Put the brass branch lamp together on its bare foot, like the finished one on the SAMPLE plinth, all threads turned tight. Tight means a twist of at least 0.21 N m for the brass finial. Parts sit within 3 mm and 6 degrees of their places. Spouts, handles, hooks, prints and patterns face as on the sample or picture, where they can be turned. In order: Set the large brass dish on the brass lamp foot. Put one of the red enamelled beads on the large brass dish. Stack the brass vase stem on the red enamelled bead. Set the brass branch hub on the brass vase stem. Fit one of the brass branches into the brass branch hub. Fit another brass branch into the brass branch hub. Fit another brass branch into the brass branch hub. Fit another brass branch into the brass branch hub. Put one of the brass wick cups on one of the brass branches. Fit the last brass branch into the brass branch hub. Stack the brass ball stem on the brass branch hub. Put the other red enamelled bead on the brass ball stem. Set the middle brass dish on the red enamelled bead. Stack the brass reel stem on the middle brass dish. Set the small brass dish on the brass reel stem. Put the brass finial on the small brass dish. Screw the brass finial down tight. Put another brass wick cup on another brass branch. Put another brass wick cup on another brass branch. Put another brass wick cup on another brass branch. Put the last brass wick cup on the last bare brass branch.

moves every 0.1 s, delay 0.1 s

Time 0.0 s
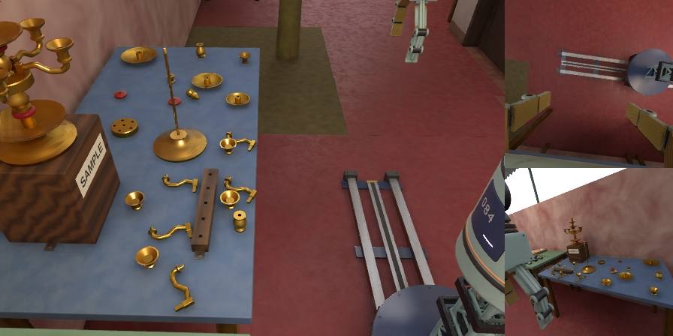C542 R617633541500600500497500400176e627443489

hold
B500497500
B500491500
B500481500
B500472500
B500463499
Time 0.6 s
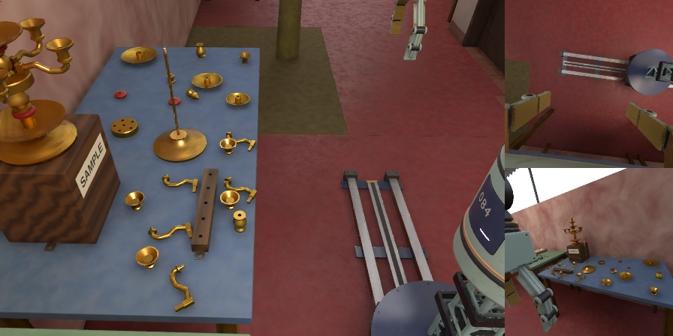C542 R617633547500600501497501400176e627443493

B500456499
B501449499
B501444499
B500441500
B500438500
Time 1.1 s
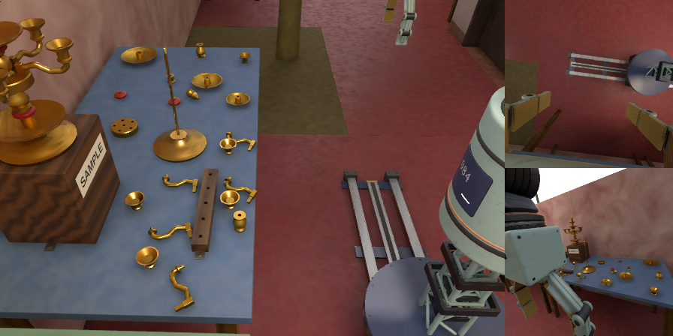C542 R619633574500600500497500400176e628443518

B500437499
B501437499
B501439499
B500441499
B500445499
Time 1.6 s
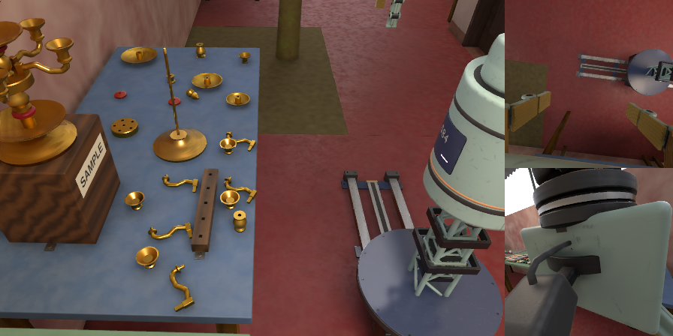C542 R620633609500600500496500400176e630443553

B501451499
B501458500
B500465500
B500474500
B500483500
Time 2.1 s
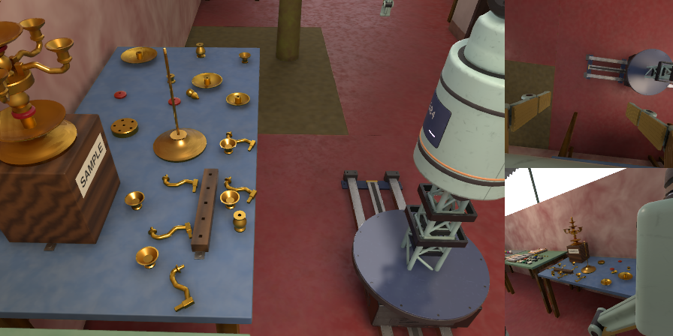C542 R621633633500600500496500400176e631443579

B500492500
hold
hold
hold
hold
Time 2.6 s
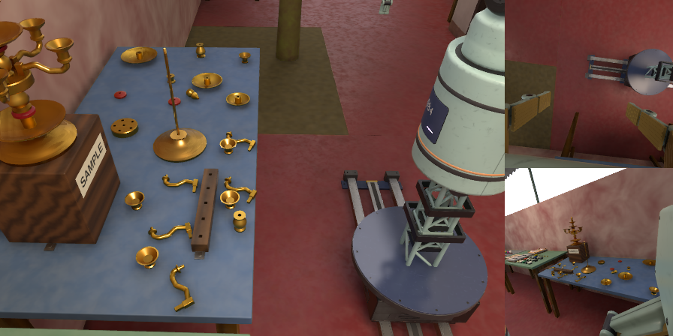C542 R621633636500600500496500400176e631443583

R493501500
R484502501500501501500
R470503502500501502500
R457505502500502502500
R443506503501503503500
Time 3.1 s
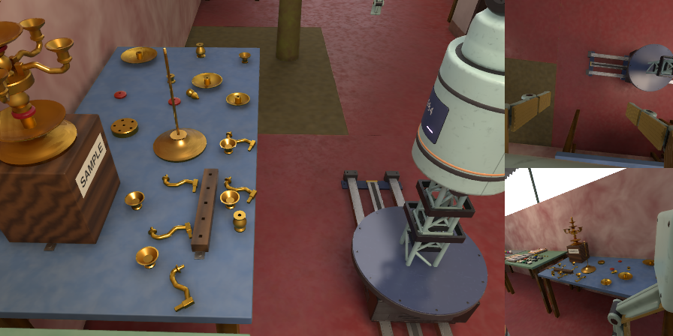C542 R612634637498600500495500400176e627444584

R435507504501502504500
R433507504501502505500
R431508504501503506500
R432507504501503507500
R432507504501503507500
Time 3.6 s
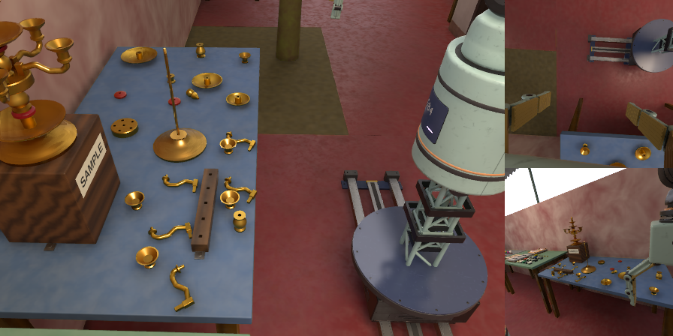C542 R572638639493600501488500401176e602452584

R431507504502503507500
R431507504502502507489
R432507504501502508500
R432507504501503508472
R431507504502503508500
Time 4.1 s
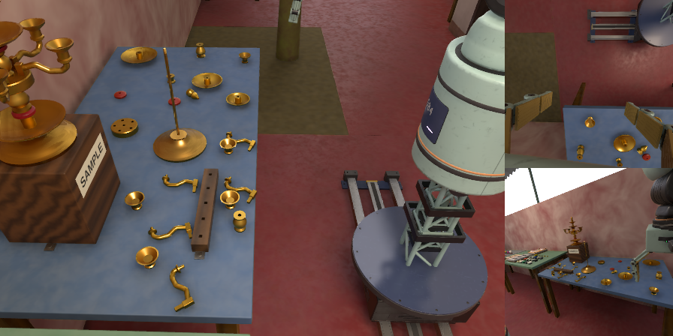C542 R538642641485599503483500401165e586459583

R430506504502503508468
R431507504502503508500
R431507504502502508463
R431507504503502509500
R431507504503503509464
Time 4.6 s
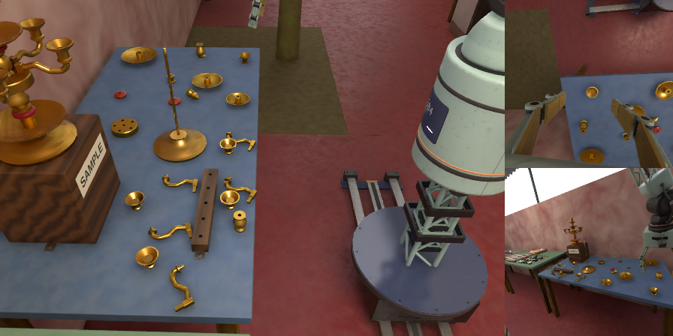C542 R500646643476597506478501402109e568470580

R431506504503503509500
R430507505503502509469
R431506505503502510500
R430507505503503510479
R431507505503503510500
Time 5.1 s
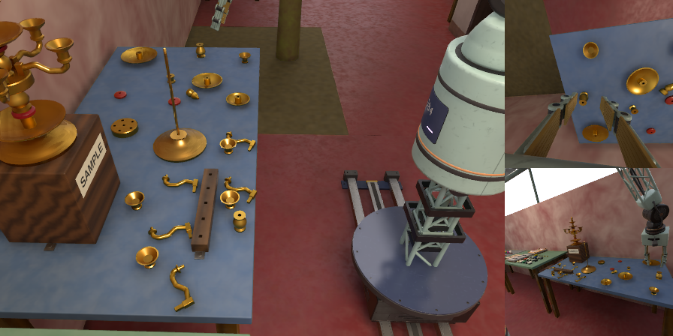C542 R463650645466593511473501404058e551485578

R430507504503503510496
R430507504504502511500
R430507505504502511500
R430508505504503511500
R429509505504502512500
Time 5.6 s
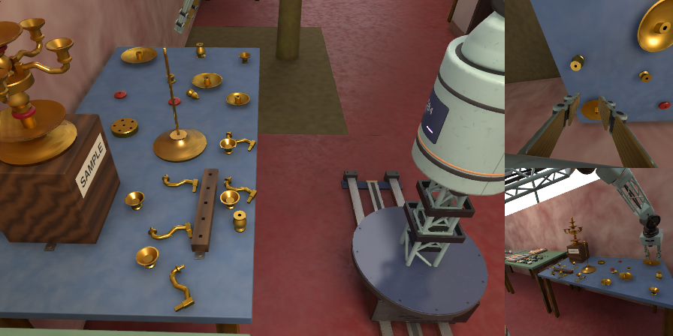C542 R425655647454587516468501405048e535504574

R429510504504502513500
R431510504504502513500
R435511503505502512500
R441513504505502512500
R454514503504501510500
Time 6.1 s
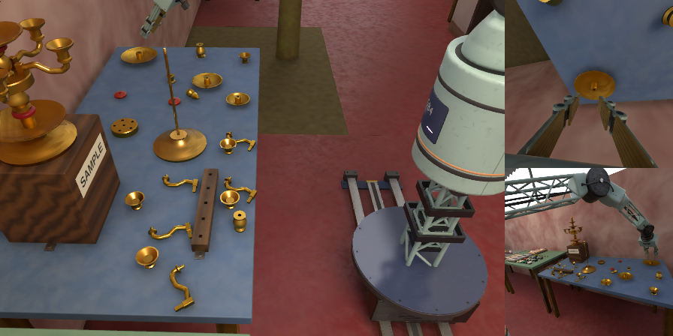C542 R390661648442578523464500407048e522532570

R468514504503501508500
R481510503
R491507502
R497503502501500503500
hold
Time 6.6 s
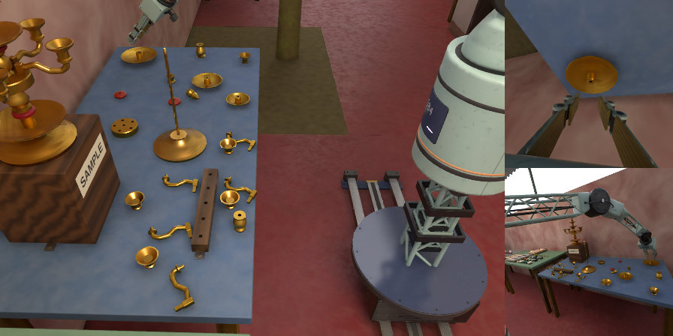C542 R378667649437573526463500407048e517550568

hold
hold
R500507500
R500515500
R501525500
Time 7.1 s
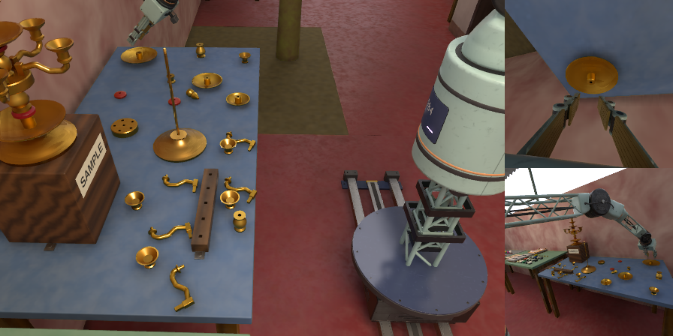C542 R378670649436572526463500407048e517551568

R501530500
R500529501
R499524501
R499515500501500501500
R500509500
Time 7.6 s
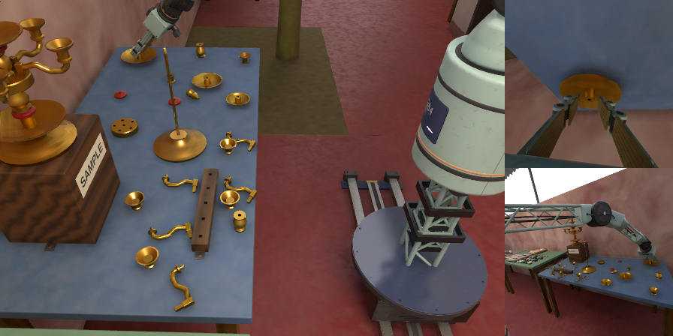C542 R379684649436572526463500407048e517564568

R500504500
hold
hold
hold
R500500500500500500460
R500500500500500500460
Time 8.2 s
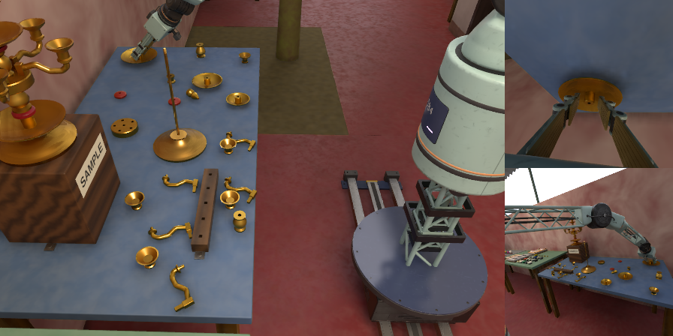C542 R379685649435572526463500407048e517566568

R500500500500500500460
R500500500500500500460
R500500500500500500470
hold
hold
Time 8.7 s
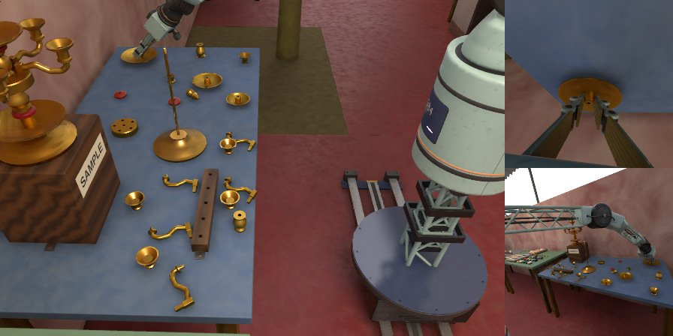C542 R379685649435572526463500407024e517566568

hold
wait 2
R500494500
R501487499
R502477494499498499500
R505470487499496498500
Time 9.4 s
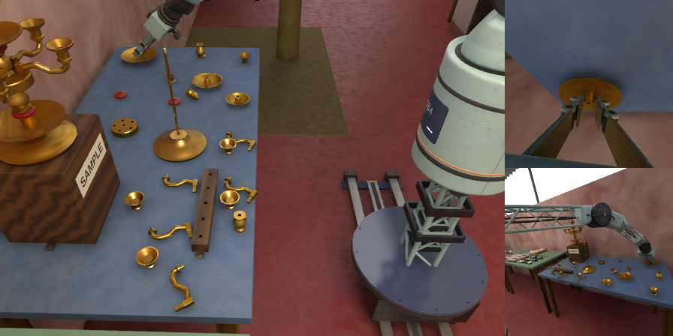C542 R379684649435572526463500407023e517563568

R511465475498494497500
R516461464498491496500
R520459455498489494500
R521459451497487493500
R522460449497486494500
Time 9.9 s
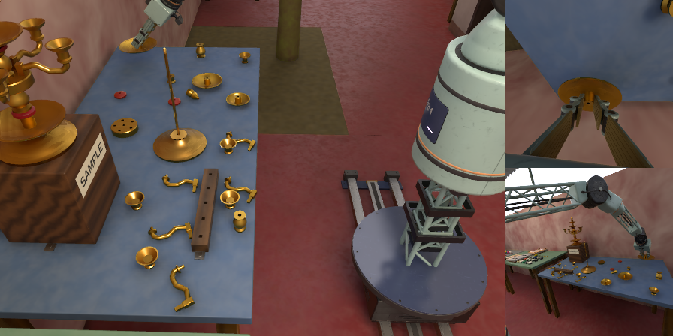C542 R386664631436576515477501403023e519527564

R522461450497486495500
R522461449498487496500
R522462449498486496500
R522462449498486497500
R522463449498486497500
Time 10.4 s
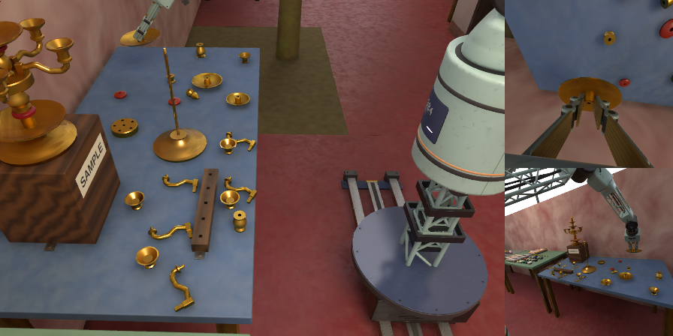C542 R396645606439579501499500400023e524502557

R522463448498486498500
R522463448498486498500
R522464448498486499500
R523465448499486499500
R523465449499486500500
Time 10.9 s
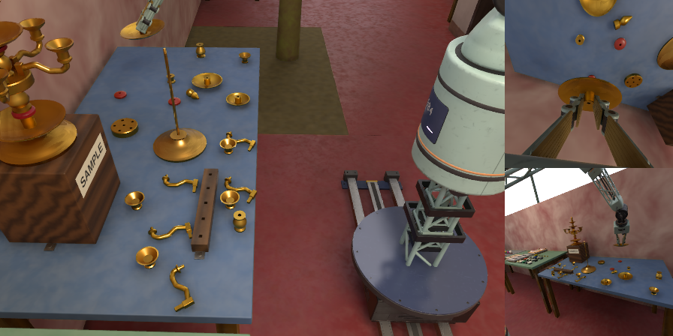C542 R408626578442580486523499403023e531478546

R523464448498486500500
R523464448498486500500
R523465448498486501500
R523466448498486501500
R524466448497486501500
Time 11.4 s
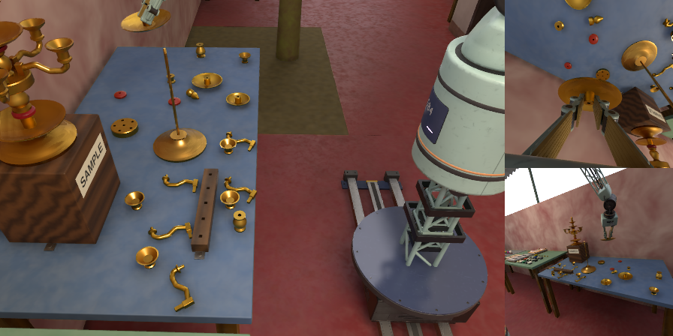C542 R421608550445579473545500411023e541458534

R524467447497486501500
R523468447497486502500
R524468447497486503500
R524470447497486503500
R522475452497487502500
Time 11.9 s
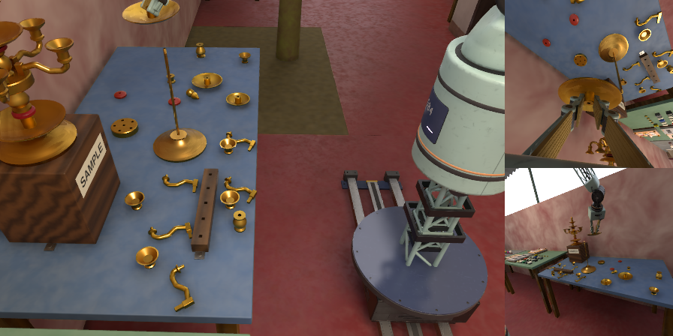C542 R434590521450576458565501424023e551442521

R519481458497488501500
R515490467497490501500
R511497477497493501500
R506502488
R503505496498498500500
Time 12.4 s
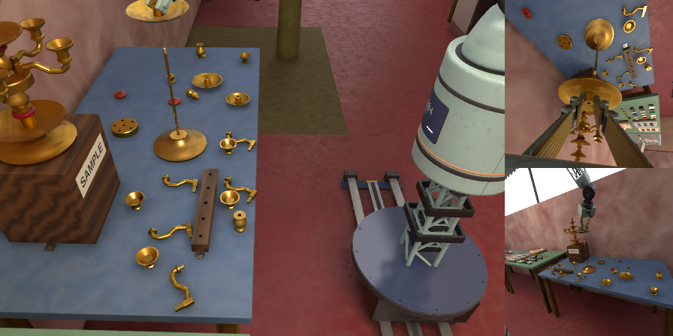C542 R443583500456572447578502438023e556436514

R501503499
hold
hold
hold
hold
